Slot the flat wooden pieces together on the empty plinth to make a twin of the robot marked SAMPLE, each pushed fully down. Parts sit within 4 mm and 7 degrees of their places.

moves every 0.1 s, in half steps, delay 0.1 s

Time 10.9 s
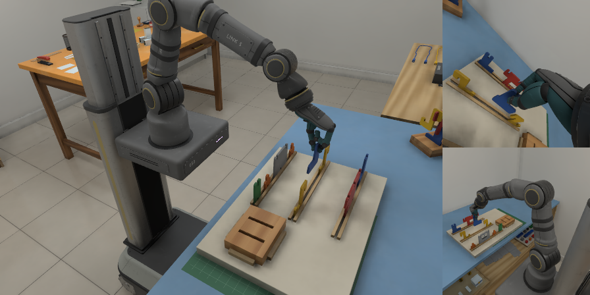C534 R552604407499600500577501436000t513533605i514546606m505538555e467534460

R461454453497552504500
R458472449497552506500
R456486448497552506500
R456498448497552506500
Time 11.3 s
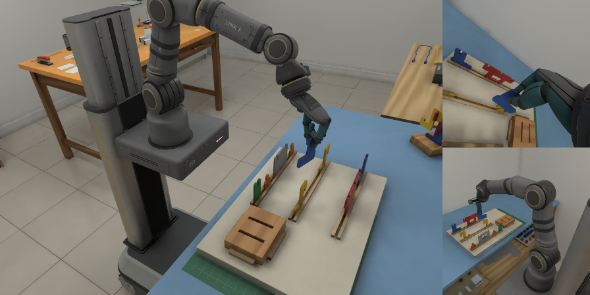C534 R546597399497600499556501417000t513533605i514546606m505538555e467533462

R457504451495552503500
R457510451495552503500
R459512453495552503500
R461514453497552506500
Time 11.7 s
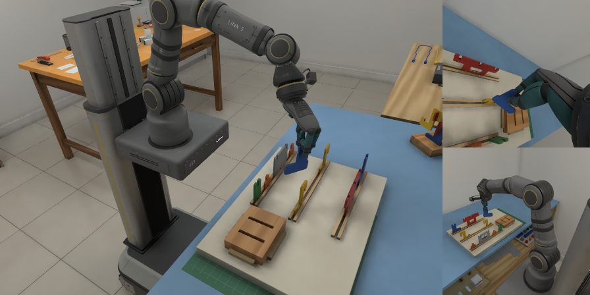C534 R539598392495600499531501405000t513533605i514546606m505538555e468534461

R461514453497552506500
R461516453497550506500
R459516451497550504500e523518471
R457516451497552504500
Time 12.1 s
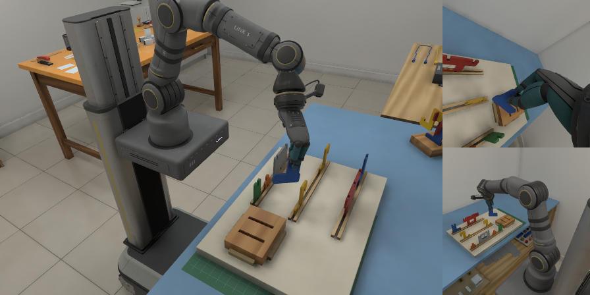C534 R533600385492600500503500400000t513533605i514546606m505538555e472536458

R455518450497552506500
R456518448497552506500
R454520446495552505500
R450522443495552503500
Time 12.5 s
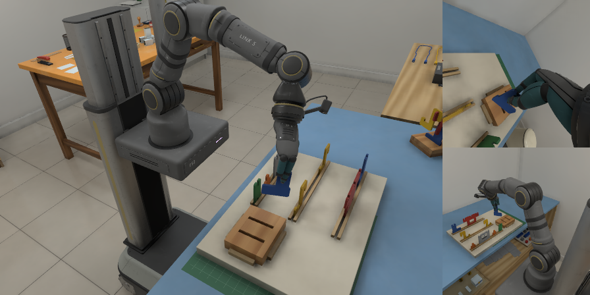C534 R526603377489599501475498403000t513533605i514546606m505538555e476539453

R447528439497550504500
R443534436497548504500
R445542438497538504500
R450546445497526504500
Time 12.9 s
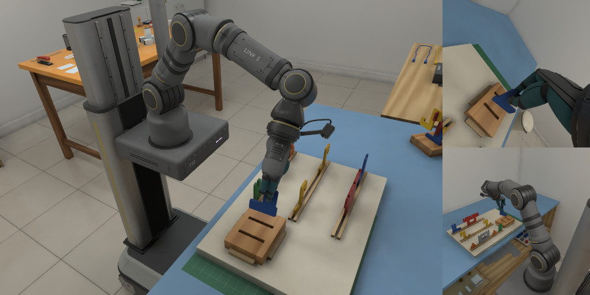C534 R518608367488599503450496413000t513533605i514546606m505538555e481544447

R464542460498514502500
R478534474
R490522488500502500500
Rt502508498
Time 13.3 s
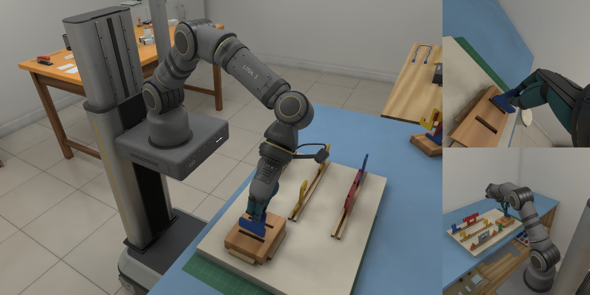C534 R513614361487599503443495418000t513533605i514546606m505538555e483549442

hold
hold
hold
R500500500
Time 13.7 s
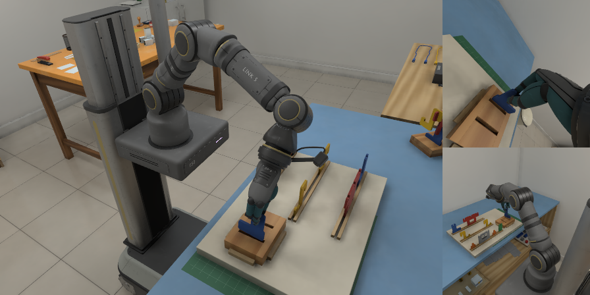C534 R512615361487599503443495418000t513533605i514546606m505538555e483549442

R502504500
R502508500502498502500
R502510500
R502512500
R502514500
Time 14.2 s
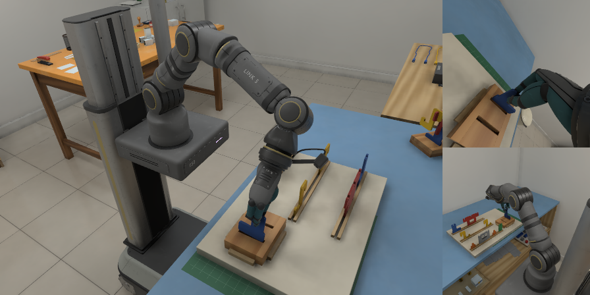C534 R512616361486599503444495418000t513533605i514546606m505538555e484549441

R500514500
R498516502497500495500
R493514503493500491500
R491512505490500486500
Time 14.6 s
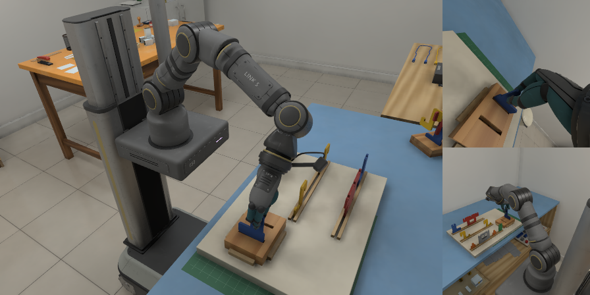C534 R512618361487599503444495418000t513533605i514546606m505538555e484550441

R491512505490500484500
R493512505
R495510503
hold
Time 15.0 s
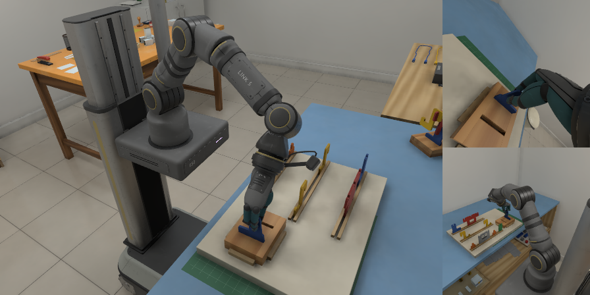C534 R511620362494600498443495418000t513533605i514546606m505538554e482547444

R500504500
hold
hold
hold
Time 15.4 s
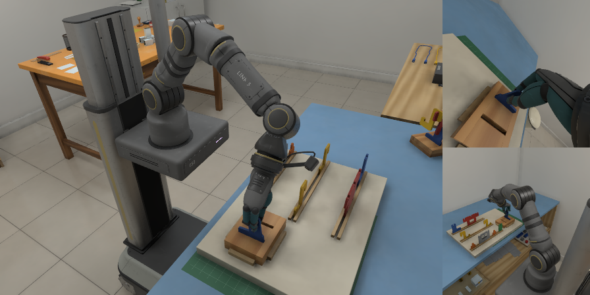C534 R511621362495600498443495418000t513533605i514546606m505538554e482547444

R500500498
R505504497505500509500
R507506493509498518500
R509510493511498520500
R507510497
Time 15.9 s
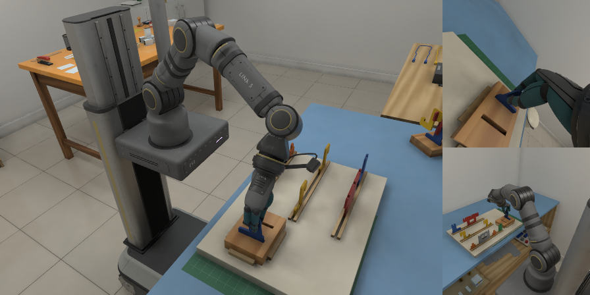C534 R512621361491600500444495417000t514533605i514546606m505538554e483548443

R502508498
hold
hold
hold
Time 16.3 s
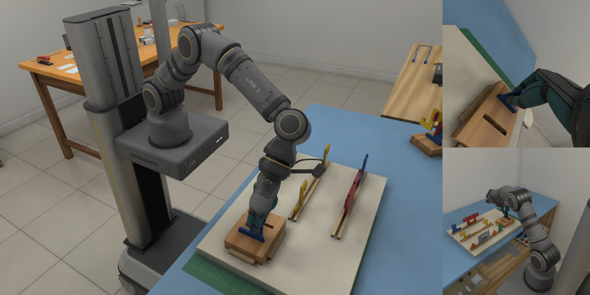C534 R512622361485599503445494417000t513533605i514546606m505538554e485551441

Rt501506498i501495499
R500500500t500502500i500499500
Rt500499500i500501500
R500498500t500499500
R500494500t500498499i500502499
R500490498t500497500i500502500
R498480498t500494500i499506500m500500501
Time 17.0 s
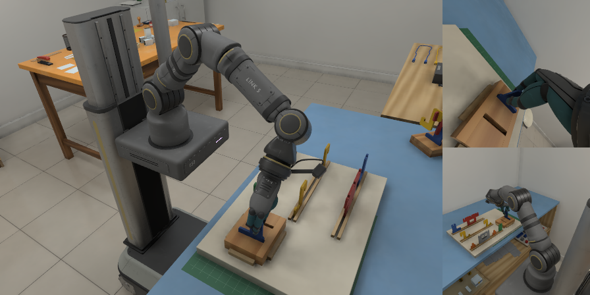C534 R512622361485599503445494417000t513531605i514547606m505538554e485551441

R502468500t500490500i499511500m500501503
R513450508502496500500m500499505
R529438521502488500500m500499504
R553440537502476498500m500500502
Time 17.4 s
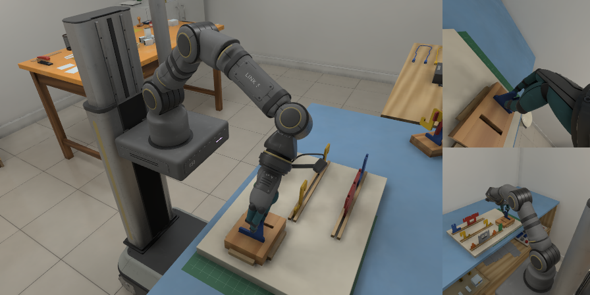C534 R513618361485599503445494417012t513522605i513557606m505538557e485550442

R571452550503464496500m500500502
R580466555503456496500
R580478557503452496500
R576486555503452496500m500500501
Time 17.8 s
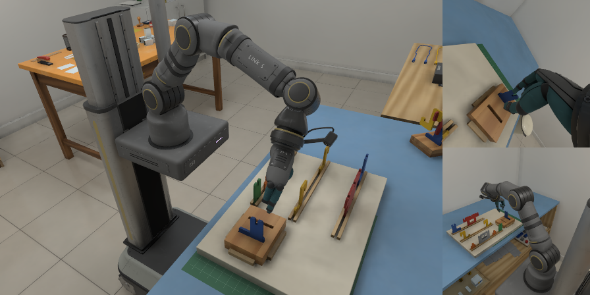C534 R522610368486599502459496409015t513520605i513559605m506537560e483546446

R571492552503452494500m500500501
R567494547503450494500m500500501
R566496545503450494500m500500501e484484512
R564496545503450494500
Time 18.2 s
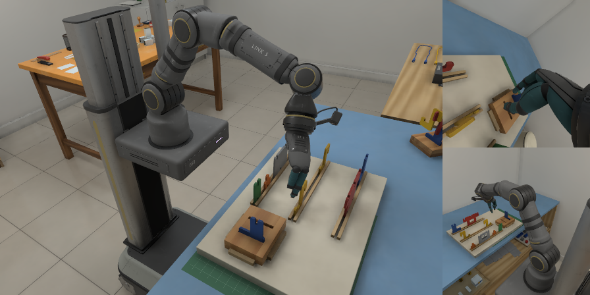C534 R534608376488599500484498401015t513520605i513559605m506537561e482543451

R562498542505452495500
R560496542503450494500
R560496542503450494500
R560496542503450494500
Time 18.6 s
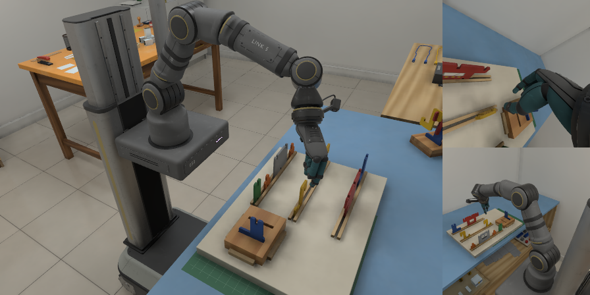C534 R544608383491600499511500401015t513520605i513559605m506537562e480541452

R560496542503452494500
R560498542505452497500
R562498542505450497500
R564496545505450495500
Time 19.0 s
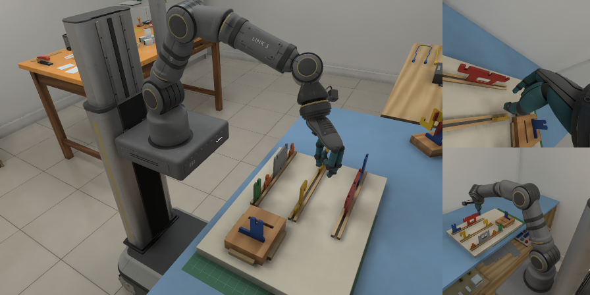C534 R553607390494600498537500407015t513520605i513559605m506537562e479540453

R564496545503450494500
R567494547503450494500
R573496550503450494500
R579498553503452494500
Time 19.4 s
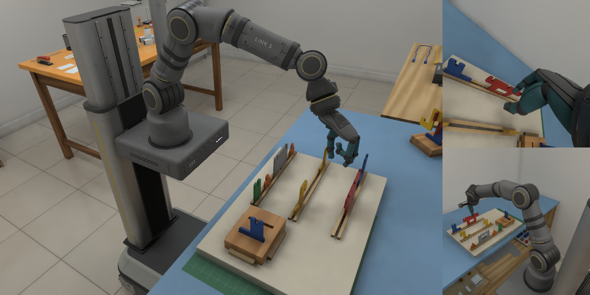C534 R563607397496600498560501420015t513520605i513559605m506537562e479541452

R586500558503452494500
R589504561503458494500
R587510561503468496500
R573518550503480496500
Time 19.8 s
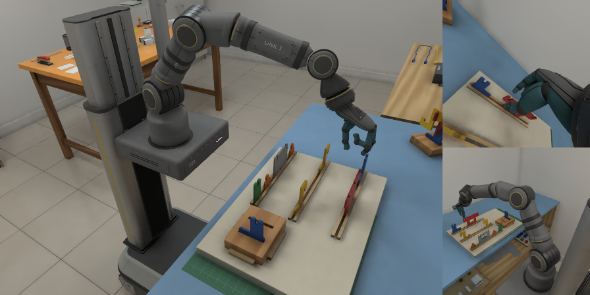C534 R576607406499600499579501438015t513520605i513559605m506537562e483544449

R553526537
R531522521
hold
hold
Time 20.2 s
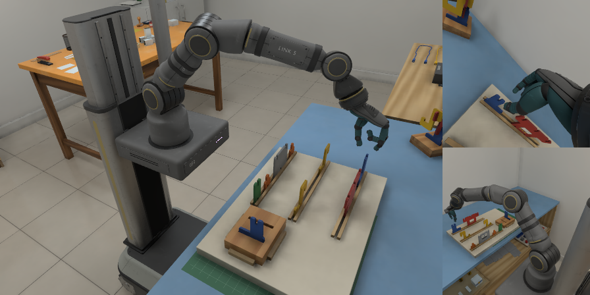C534 R586610413500600500584500446015t513520605i513559605m506537562e489549448

R502500500
hold
hold
R500514498t500504500i500496500
R500532498t500506500i500494500
